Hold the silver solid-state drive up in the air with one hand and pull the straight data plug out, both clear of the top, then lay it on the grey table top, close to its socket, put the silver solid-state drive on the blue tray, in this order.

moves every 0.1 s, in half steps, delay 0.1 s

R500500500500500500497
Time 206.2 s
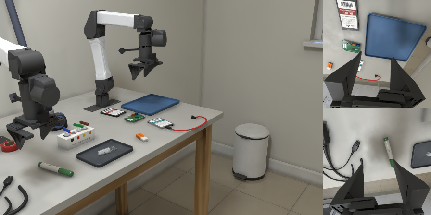C519 R402606484501600502562498578075 L473595638499600498561502580075

R507496509500494496500 L503506486497502497500
R517490523500486489497 L508514467490504492500
R530484545498474482500 L519530437482508485500
R544480572498462476497 L532548403475512476500
R558472590499450468500 L544562376468514471500
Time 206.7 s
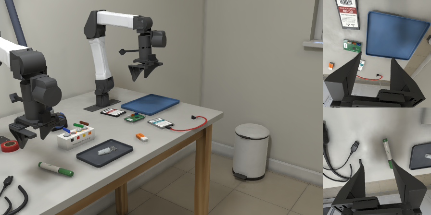C519 R403606487502600502559497581066 L474597635501600496564502577075

R568466598499446463497 L557572355463516467500
R571466597499444461500 L565574343460516464500
R569470596501444464497 L572576337459516461500
R566474597501442464500 L570580342460516464500
R566476597503442465497 L563578359463514467500
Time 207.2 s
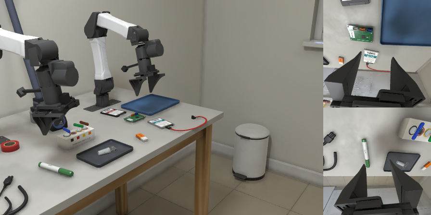C519 R414601506517598505527490596060 L481610610517596478575502566075

R562478596503444465500 L552572389467508473500
R561480589503448465500 L540564421474504479500
R552482577501454468500 L529556447
R543484561502464473500 L518546464
R533486542502474477500 L511534472
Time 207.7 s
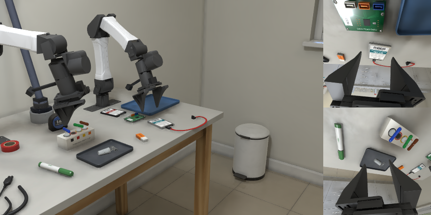C519 R423600521527595513497488599057 L488621599527590466578500563075

hold
R514488514501488485500
hold
hold
L496524494498500506500
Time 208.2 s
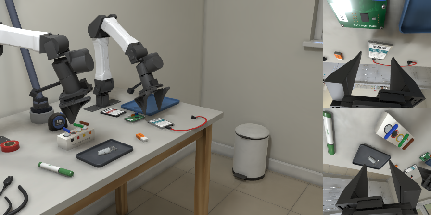C519 R425600523530594514492488599057 L489622597530588464578500563075

R505486508 L503534497499496508500
L507544498498494510500
L509550499498494510500
L510546497496494509500
L510538497
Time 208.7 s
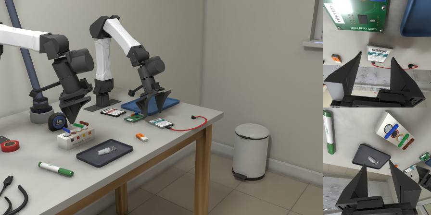C519 R425600523530594514491488599057 L491626597528590466577501564075

L506532496495494507500
hold
hold
hold
L494518498
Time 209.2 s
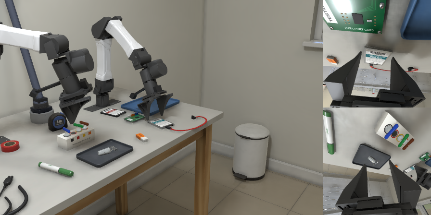C519 R425600523530594514491488599057 L492629597528589465576501565075

L494526500
L494534500499498508500
L493540502
L493540502
L493534502
hold
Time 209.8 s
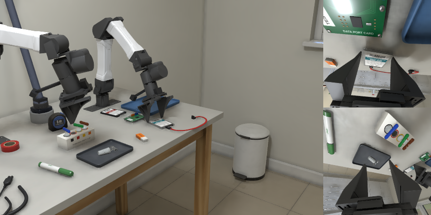C519 R425600523530594514491488599057 L492631597527590466576502565075

hold
L496520499499496504460
L496520499499496504460
L496520499499496504460
L496520500499498504490
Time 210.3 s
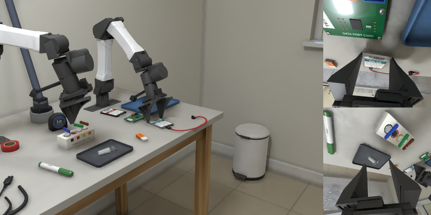C519 R425600523530594514491488599057 L492632597527590466576502566069

R508486514502492490497 L497504501497500503490
R513486522502488488500 L501472503496506499490
R523488536501480485497 L498446510497514497500
R541492551503472482500 L492422522500522496500
R558494569502462477500 L478412543502532494500
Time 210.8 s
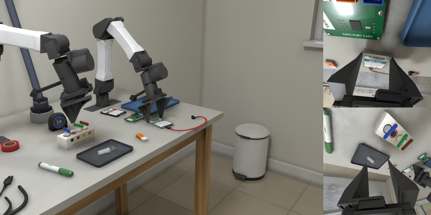C519 R426600525530594515488488599052 L492631598526590466576502564069

R572498582502456473500 L464418563507542494500
R583498593502450471495 L450436584512550492500
R589498599502446467500 L440456597518556492500
R592496603503442465500 L432470607522560493500
R588494601503442463500 L429476610524562492500
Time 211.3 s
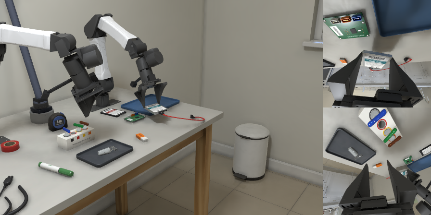C519 R434600539535591523463491592047 L488618609526590465588493548069

R587492603503440463496 L435474606524564492500
R587490603503440463500 L438470603523566489500
R587492605503440463500 L439470599521566489500
R584492606503440463500 L438474598521566491500
R582494607503440463497 L439480588520562492500
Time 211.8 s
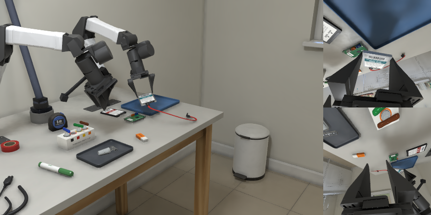C519 R447600558540584537432500574043 L479611630526592470596478515069

R581494609503440463500 L446486570517556496500
R581494609503440463500 L455496545513546500500
R580496611503440463500 L466502523
R572502610502438467500
R560512608500438472500
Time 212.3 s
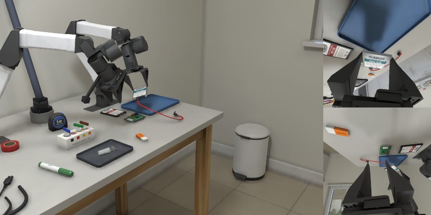C519 R457600574540577549415512552040 L474608639524593473596474494069

R552520607501440475500
R544528604500442478500
R538534599501448481500
R531538595499454485500
R523540586498466489500
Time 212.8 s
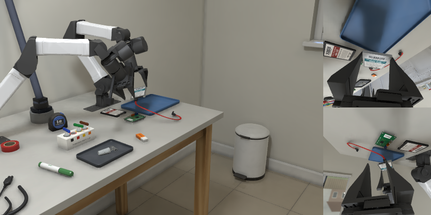C519 R469602593536571561407528522040 L473608640522594473596474490069

R522538572497482490500
R519534558498492493500
R514530542
R519520529
R523512517
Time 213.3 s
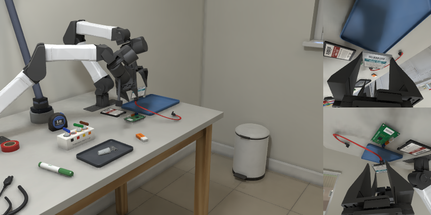C519 R470606602532570563406531514040 L473608640522594473596474490069

hold
hold
hold
R515514527 L495500485493504497500
R512520543501504496500 L499494474489504494500
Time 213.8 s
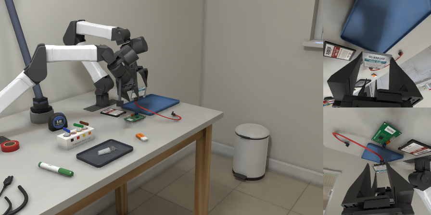C519 R470606603533570564406532514040 L473608640522594473596474490069

R509524555503504497500 L501490468488504491500
R507526560 L501490468486504491500
R509524555
R514522544503506497500
L504498484
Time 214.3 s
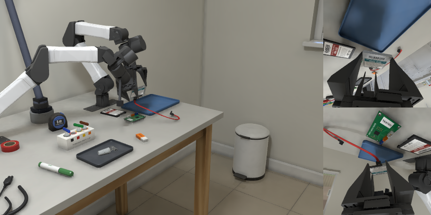C519 R469608611532569565406531513040 L473607637524592470595471488069

hold
hold
hold
L500498483
L499496480491498496500
L497496480
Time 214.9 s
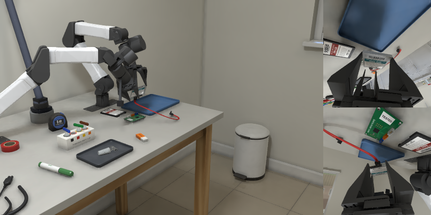C519 R470608612533568565406531515040 L473607637525592470595471488069

L499494480489498496500
L500496483
hold
L501498485
hold
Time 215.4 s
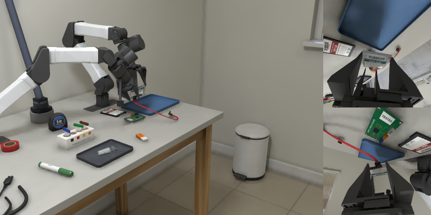C519 R470608612533568565406531515040 L472606636525591468595470489069

hold
hold
R514512507501504498460 L502498484
hold
hold
hold
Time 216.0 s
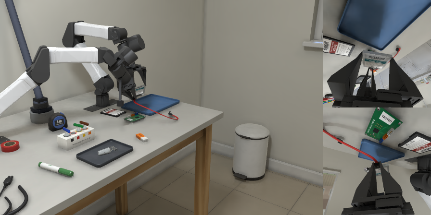C519 R470608612533568565406531515013 L472606635525591468595470490069

R515516501499504497500 L502498490495500496500
R515532465488514504500 L500500513505494498500
R518550423478522509500 L499502538518490496500
R515562392469528514500 L495504558529486498500
R511574368461534519500 L493502576537484499500
R508580347456538522500 L491502586543482499500
R504586329450542526500 L489500598549480499500
R501590315447544527500 L486498606554478499500
R499592303442546530500 L485498614558478500500
R500592301 L485498614558478500500
hold
R498578335454538526500 L483496590
hold
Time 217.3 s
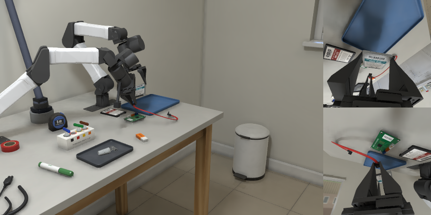C519 R472613596537578550407529524013 L472606645528595485595471493069

R475548476
hold
R479542499493500512500
R493544497500496513500
R504548495507494511500 L497496514507500498500
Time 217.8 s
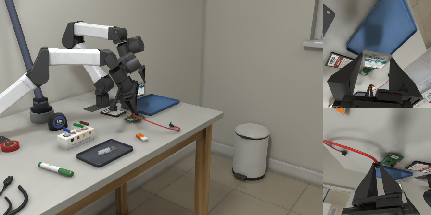C519 R472616586538584539409528530013 L471606649528596494596472493069

R511564498512490513500
R515572506516486514500
R515574506516486514500
R511572506514486514500
R502574507
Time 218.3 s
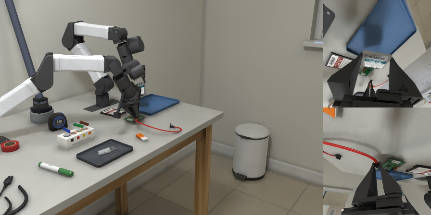C519 R475623586534583545407523528013 L471606649528596494596472493069

R497572507
R495564507
R499554504
R499558504
R497562501
